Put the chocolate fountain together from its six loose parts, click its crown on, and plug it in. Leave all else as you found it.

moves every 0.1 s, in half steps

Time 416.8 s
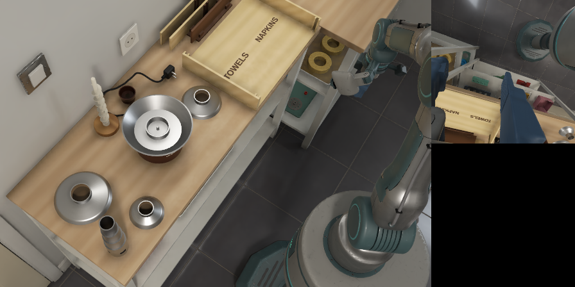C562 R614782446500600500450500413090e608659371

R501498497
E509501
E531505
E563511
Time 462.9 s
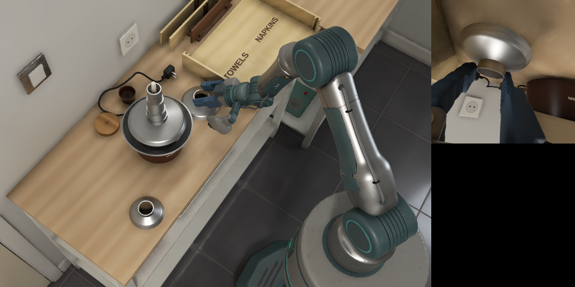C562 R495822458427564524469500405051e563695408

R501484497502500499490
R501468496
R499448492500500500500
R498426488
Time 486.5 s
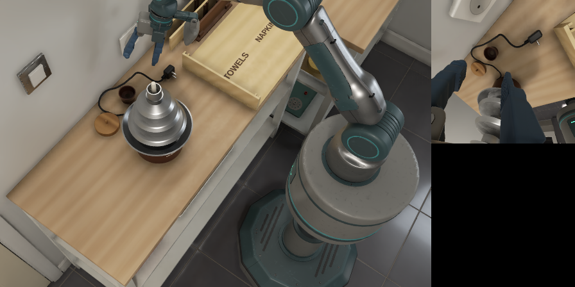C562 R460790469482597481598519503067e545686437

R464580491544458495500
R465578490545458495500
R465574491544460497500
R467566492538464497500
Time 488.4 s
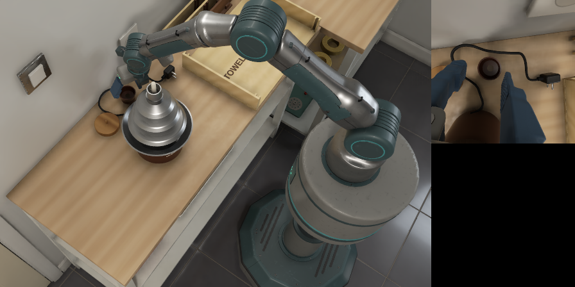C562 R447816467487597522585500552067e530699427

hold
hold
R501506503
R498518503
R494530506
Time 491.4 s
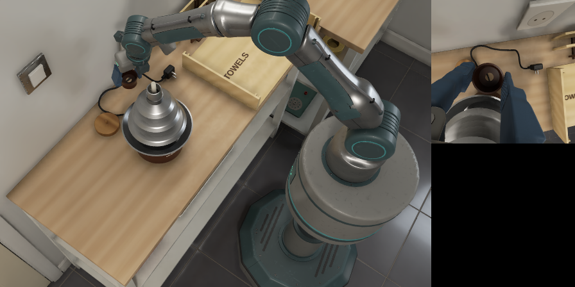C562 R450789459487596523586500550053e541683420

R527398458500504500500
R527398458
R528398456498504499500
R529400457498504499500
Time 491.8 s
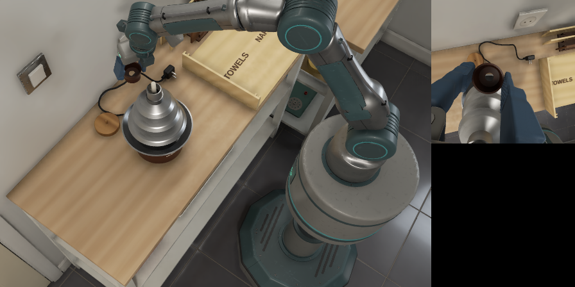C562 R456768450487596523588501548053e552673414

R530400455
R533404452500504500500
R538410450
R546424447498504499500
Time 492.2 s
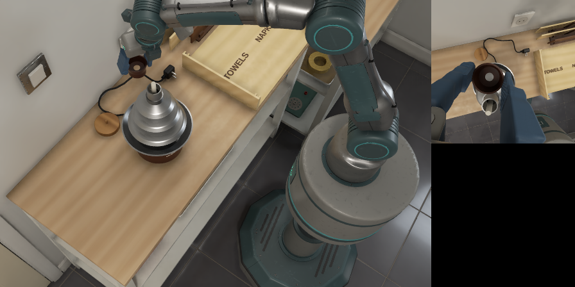C562 R463748439487596523589501546053e563665408

R551444446
R548474450501502498500
R540504462501500498500
R527522478
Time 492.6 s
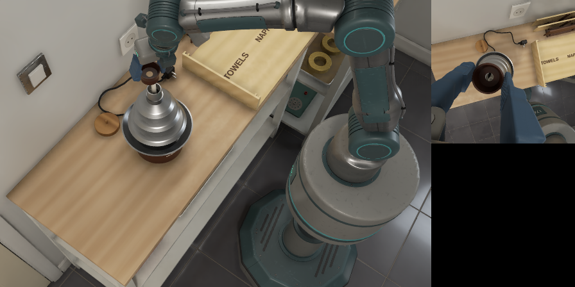C562 R472742429488596524589500545053e573660404

R514526489
R506518496
hold
hold
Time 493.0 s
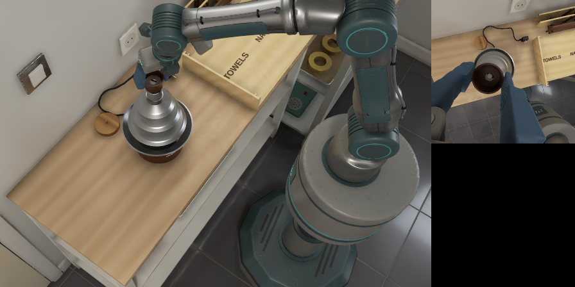C562 R474746427488597523589500545053e573660403

hold
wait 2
R502500501
R502504501
R502510501
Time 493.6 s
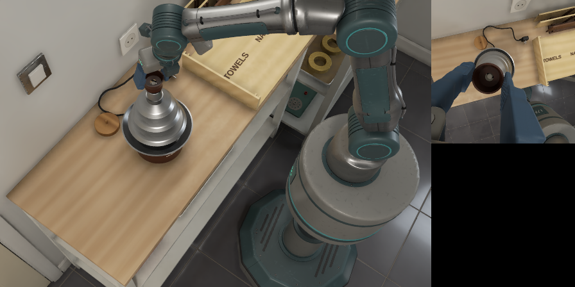C562 R474747428488597523589500545053e573660403

R502514501
R502516501
R504516500
R504514500
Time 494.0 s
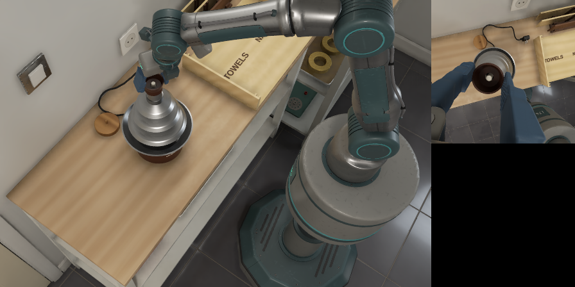C562 R473750428488597523589500545053e572661403

R503510499
R502508501
hold
R504500502
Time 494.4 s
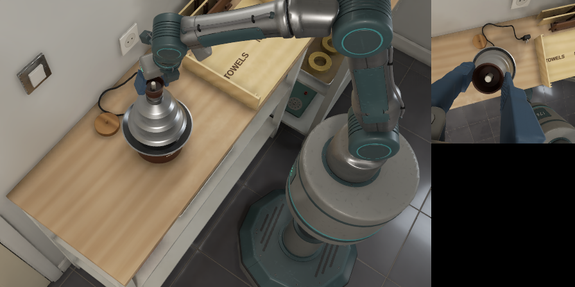C562 R473753428488597523589500545053e571661403

hold
hold
R503502499
R503504499
R502510501
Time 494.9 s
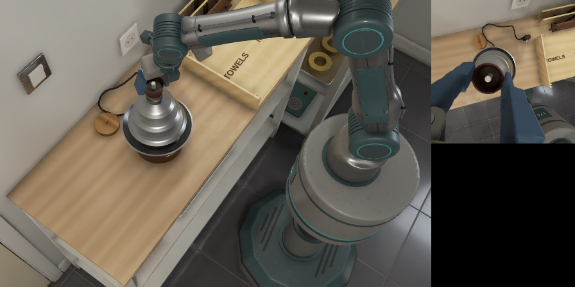C562 R474753428488596523589501545053e571661403

R502516501
R502522501
R502526501
R502528501
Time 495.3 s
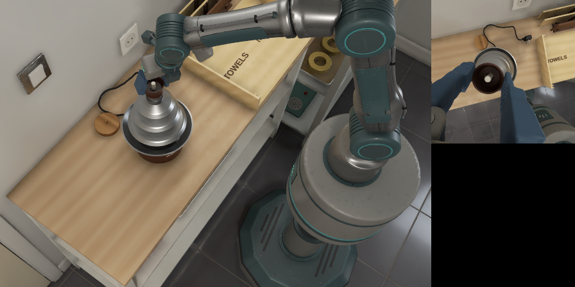C562 R474753428486596523589503545053e571661404

R502530501
R502528501
hold
R504524502
R504520502
R504514502
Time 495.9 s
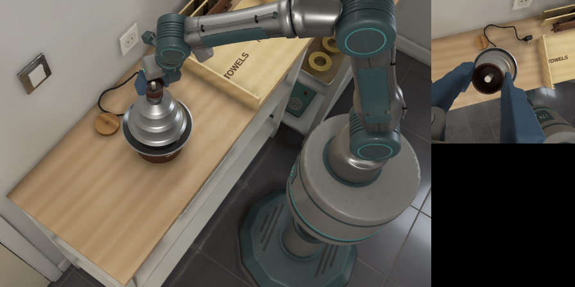C562 R473753428485596522589503545053e572661404

R504508500
R504500500
R504494500
R506490501
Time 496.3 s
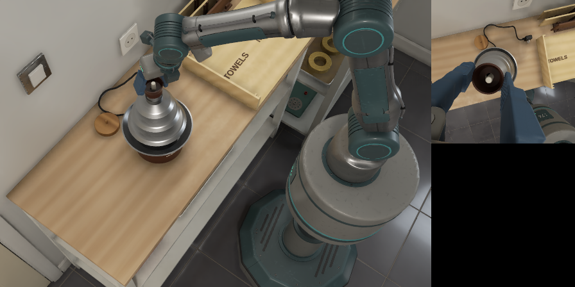C562 R473753427486596522589502545053e572661404

R508488502
hold
hold
hold
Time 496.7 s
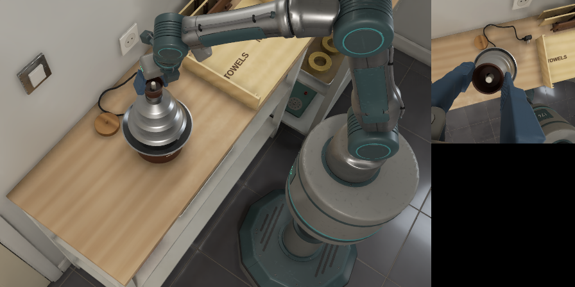C562 R473753427486596523589502545053e572661404

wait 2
R506492501
hold
R506496501
R506498501
hold
R505498503
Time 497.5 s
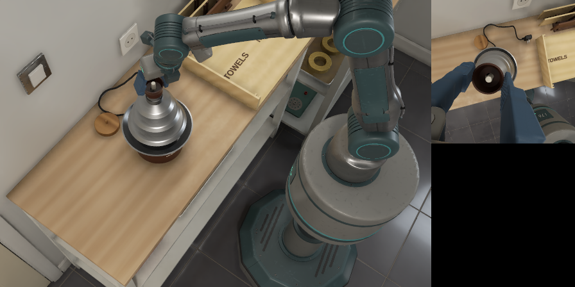C562 R473753427486596523589502545053e572661403

hold
hold
hold
R506498501503500495515
hold
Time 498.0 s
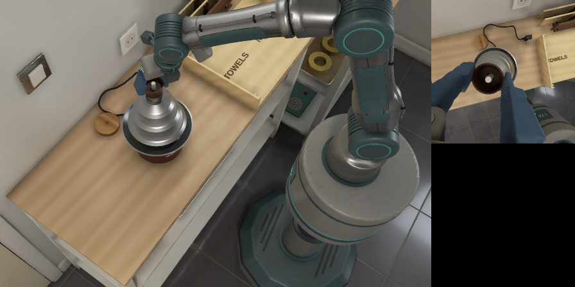C562 R473753427486596523589502545053e572661404

hold
hold
hold
hold
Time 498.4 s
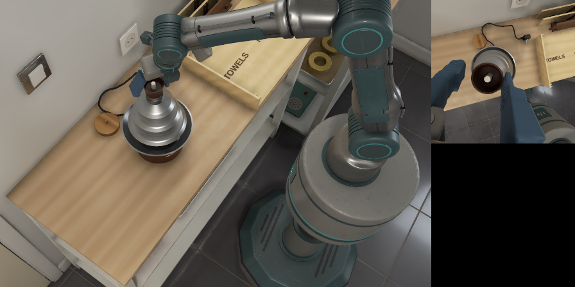C562 R474753428488597523589500545068e571661403

R502494501
R504488502
R505472503
R504454505
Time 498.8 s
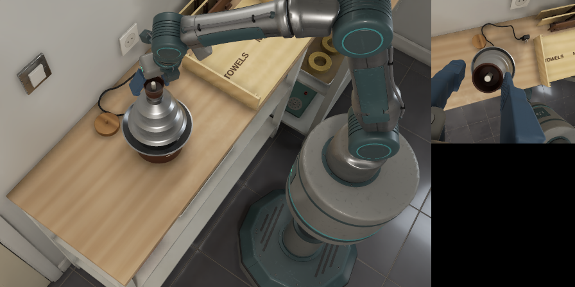C562 R474751428489597524589499545068e572661403

R501446516
R496454534498500499500
R490480554496498498500
R487516572495498497500
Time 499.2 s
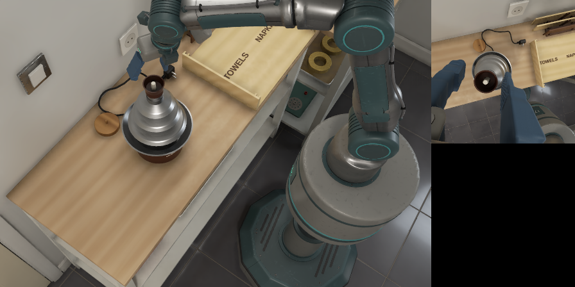C562 R473743434489597522589500545068e571661406

R490544580493496496500
R495562581494494494500
R504572577496492495500
R508578571496490495500
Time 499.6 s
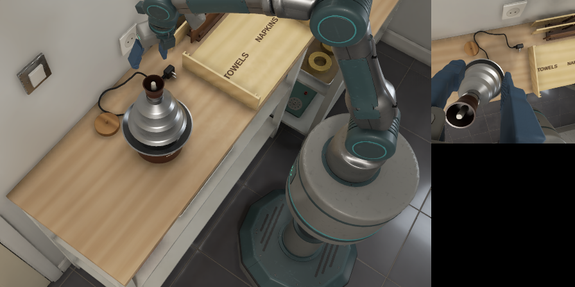C562 R471755451492598517587498549068e563666414

R511582569496490495500
R509584566496490495500
R508586565494492494500
R507584565494492494500
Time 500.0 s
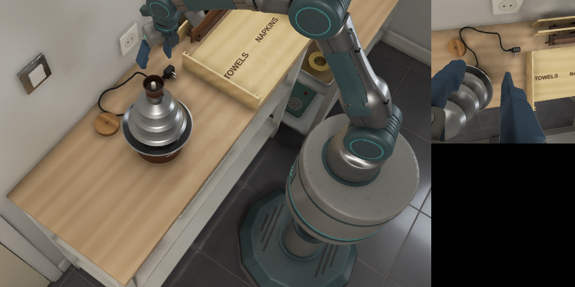C562 R472774466496599512583497555068e555672423

R506586565496492495500
R507586562496492495500
R506586562496492495500
R505586562496492495500
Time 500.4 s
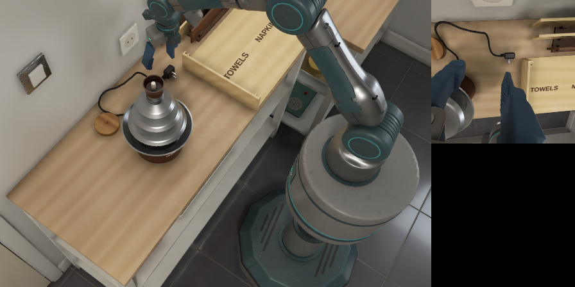C562 R473793480500600508579495561068e547683434

R505584561495494496500
R505578556495494496500
R504564548497494497500
R503548534498494499500
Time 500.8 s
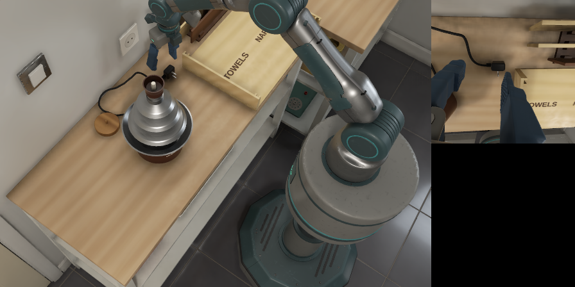C562 R474810492503600504576495565068e540696445

R503526518
R502508504500500500500
R501498499
hold
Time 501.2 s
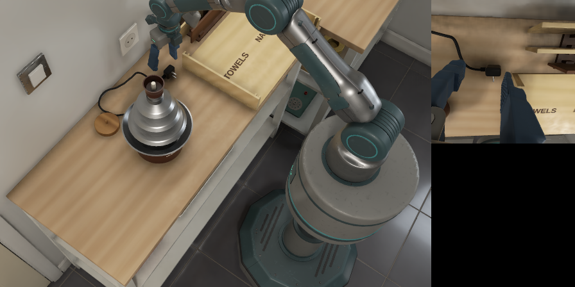C562 R474814495504600503575495566068e539700447

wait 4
R500496497
hold
R501498496
hold
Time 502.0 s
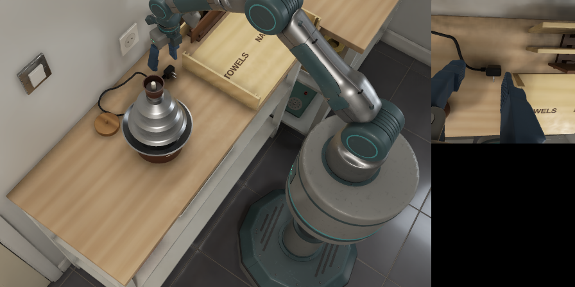C562 R474814495504600503575495566068e539700447

hold
R501502499500500500487
R501512499
R501524499
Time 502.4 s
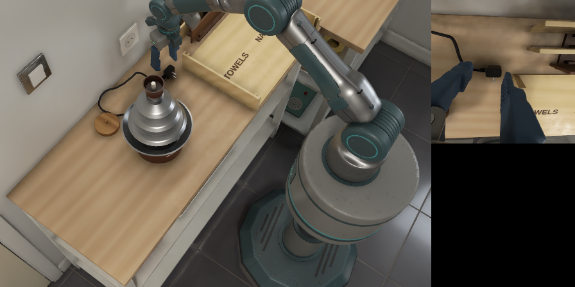C562 R474816495504600503575495566055e539700447

R503530497
R503530497
R503528497
R501522499
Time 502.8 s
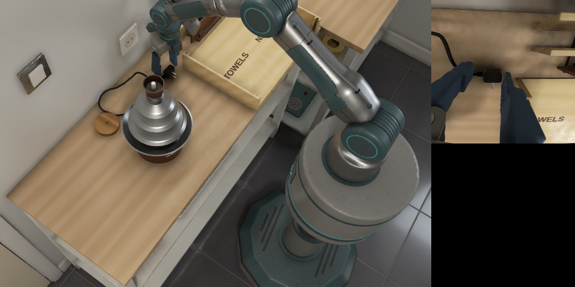C562 R474823495504600503575495566055e537704449

R501516499
R501516499
R501518499
hold
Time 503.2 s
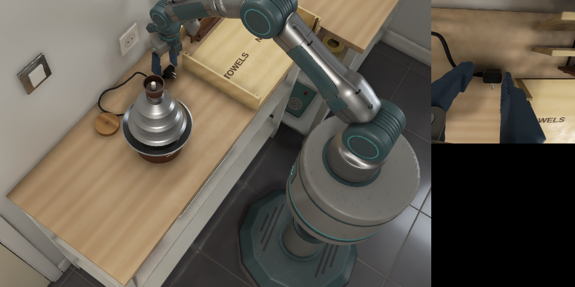C562 R474823495504600503575495566055e536705449

hold
R503510497
R501504499
R503498500
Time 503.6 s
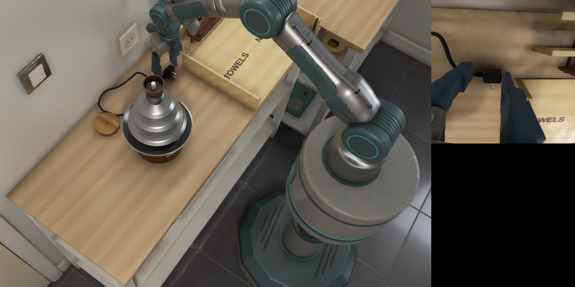C562 R474823495504600503575495566055e536705449

R503494503
R504498504
R504506501
R504510498
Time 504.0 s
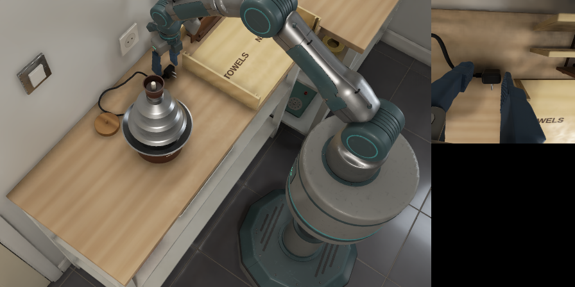C562 R474823496504600503575495566055e537705449

R503514497
hold
R501514499
hold
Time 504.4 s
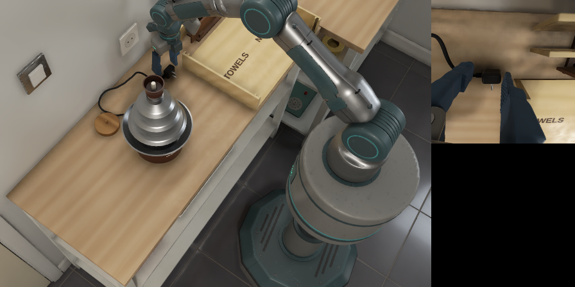C562 R474824496504600503575495566055e536705449

hold
hold
hold
hold
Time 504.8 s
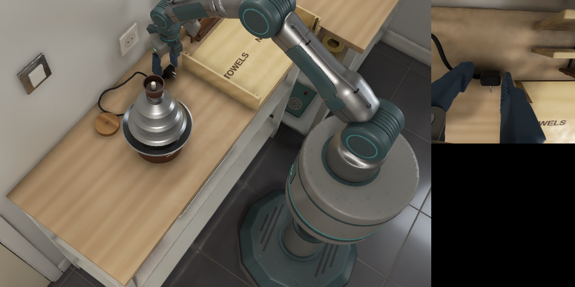C562 R474825496504600503575495566055e536706450

hold
R501498499
hold
R503498497500498500460
R503498497500498500460
R501496499500500500460
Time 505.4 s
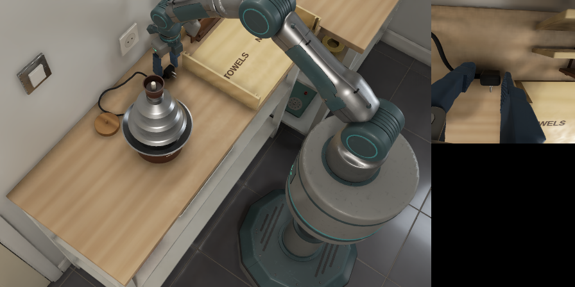C562 R474826496504600503575495566044e536706450

R501496499500500500460
R501496499500500500490
R501498499501500501490
R501496496501502501490
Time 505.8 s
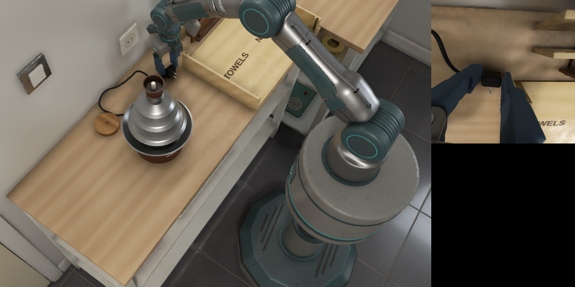C562 R474826496504600503575495566040e536706450

R504494493500504500490
R508492485500510500500
R513492474500518500500
R519492459500528500500
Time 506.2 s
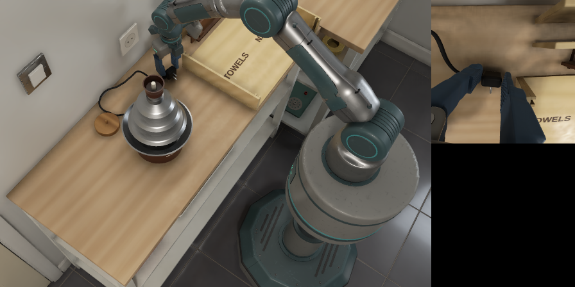C562 R476825493504600503580495560040e537703448

R525494446500536500500
R526496438500542500500
R529496436498546499500
R529496436499546497500
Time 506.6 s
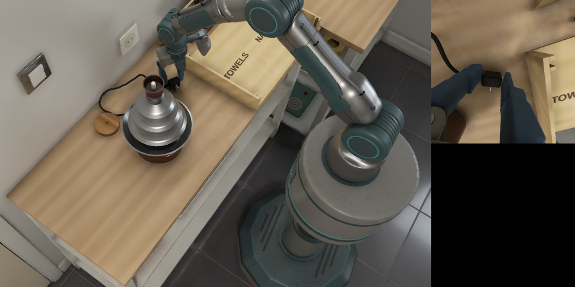C562 R481824481504600502594495533040e539696442

R529498438499544497500
R526498443500540500500
R521500453500532500500
R516500468500522500500
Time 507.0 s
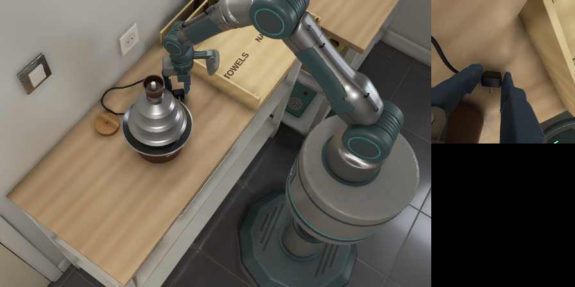C562 R486825469505600501600495505040e540691437

R509502483498512500500
R504500492
hold
hold
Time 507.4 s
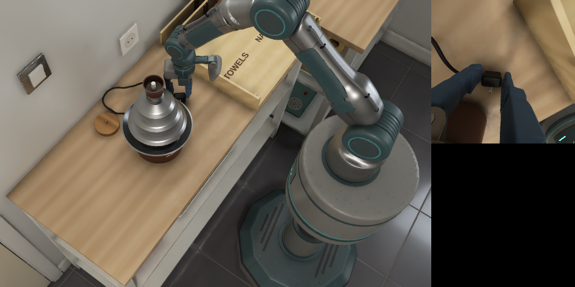C562 R487825467505600500600495500040e540690436

hold
R502496498500500500516
hold
hold
hold
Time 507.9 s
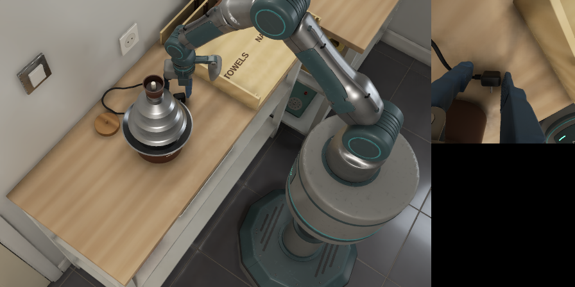C562 R487825466505600500600495499056e540690436

hold
R504494500
R504486500
R502474500498498500500
R500466500494494502500
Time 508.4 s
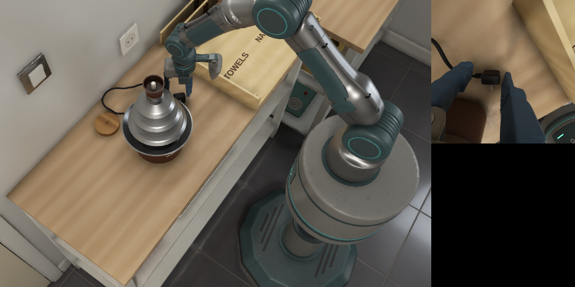C562 R487823467505600499600495500056e542689436

R498464506486488502500
R496468512480482501500
R495478516474476502500
R497486514472476503500
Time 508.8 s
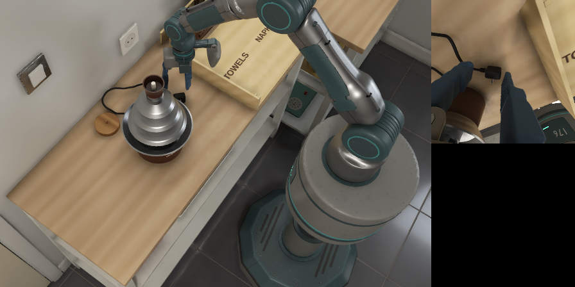C562 R486816469505599486599497513056e544689440

R501492510475482502500
R501494506485488501500
hold
hold
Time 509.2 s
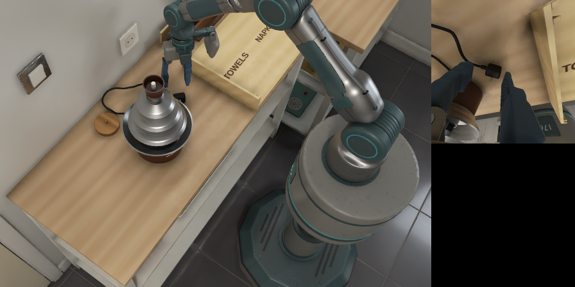C562 R486816471506597475597500524056e543693445

R501498496500500500500
R500498498
hold
hold
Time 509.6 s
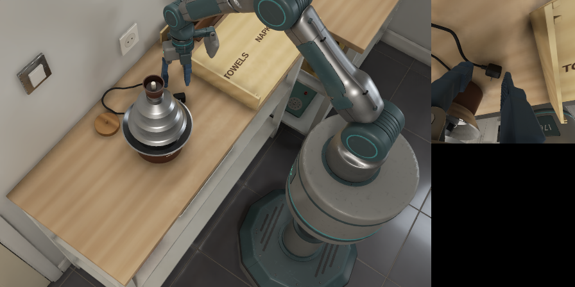C562 R486816471506597475597500524056e543693445

R502496499
hold
R503500497500500500495
R503508495
R504516493
